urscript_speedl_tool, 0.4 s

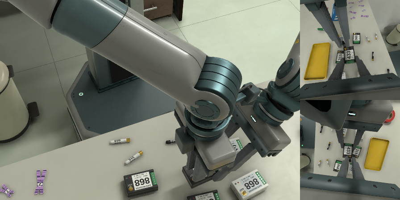R 86 655 306, 1 100 0, 38 0 -93, 16. L 128 703 339, -52 82 -23, -41 0 91, 44. Camera 1582, -1 81 59, 100 1 0

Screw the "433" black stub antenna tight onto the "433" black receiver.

speedl(in_tool([0.000, 0.001, 0.000, 0.02, -0.01, -0.76]), a=5) # right
rq_move(223) # right
speedl(in_tool([0.000, 0.000, 0.000, 0.00, 0.00, 0.00]), a=5) # left
rq_move(187) # left
